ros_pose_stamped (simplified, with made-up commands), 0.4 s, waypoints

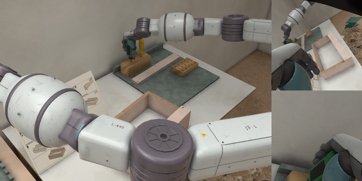R 992 -340 159, 7 -5 -100, 83 -55 9, 55, tips 14 20 152, 34 92 154, 9 98 155. L 749 475 407, 0 0 -100, 8 100 0, 51, tips 21 -22 153, 30 -93 155, 6 -93 155. Base. Camera 189 902 1078, 40 -66 -63, -85 -52 0
right_pose: {position: {x: 0.9922, y: -0.3401, z: 0.1591}, orientation: {x: 0.880, y: 0.473, z: 0.018, w: 0.039}}
right_gripper: {position: 0.0547}
right_thumb: {thumb_x: 0.0136, thumb_y: 0.0202, thumb_z: 0.1523}
right_index: {index_x: 0.0337, index_y: 0.0924, index_z: 0.1542}
right_middle: {middle_x: 0.0094, middle_y: 0.0983, middle_z: 0.1550}
left_pose: {position: {x: 0.7487, y: 0.4745, z: 0.4067}, orientation: {x: 0.041, y: 0.999, z: 0.002, w: 0.002}}
left_gripper: {position: 0.0507}
left_thumb: {thumb_x: 0.0211, thumb_y: -0.0223, thumb_z: 0.1533}
left_index: {index_x: 0.0302, index_y: -0.0933, index_z: 0.1546}
left_middle: {middle_x: 0.0058, middle_y: -0.0935, middle_z: 0.1546}
base: {forward: 0.0000, left: 0.0000, turn_left: 0.000}

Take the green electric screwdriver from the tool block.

right_pose: {position: {x: 0.9923, y: -0.3400, z: 0.1735}, orientation: {x: 0.880, y: 0.473, z: 0.018, w: 0.039}}
right_gripper: {position: 0.0688}
right_thumb: {thumb_x: 0.0202, thumb_y: 0.0135, thumb_z: 0.1532}
right_index: {index_x: 0.0337, index_y: 0.1022, index_z: 0.1548}
right_middle: {middle_x: 0.0092, middle_y: 0.1032, middle_z: 0.1549}
left_pose: {position: {x: 0.7490, y: 0.4742, z: 0.4067}, orientation: {x: 0.041, y: 0.999, z: 0.002, w: 0.002}}
left_gripper: {position: 0.0510}
left_thumb: {thumb_x: 0.0212, thumb_y: -0.0223, thumb_z: 0.1533}
left_index: {index_x: 0.0304, index_y: -0.0933, index_z: 0.1548}
left_middle: {middle_x: 0.0053, middle_y: -0.0932, middle_z: 0.1546}
base: {forward: 0.0005, left: -0.0001, turn_left: 0.000}
